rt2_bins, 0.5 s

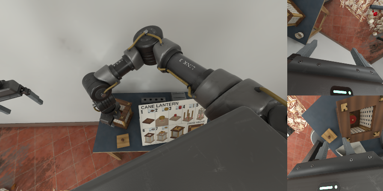R 409 17 197, 0 0 -100, 74 -67 0, 46. L 540 340 371, 0 0 -100, 2 100 0, 110. Base. Camera 117 -30 775, 54 -24 -81, -40 -92 0

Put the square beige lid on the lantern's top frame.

0 87 131 71 128 128 126 148 128 128 128 128 128 128 0 128 128 128
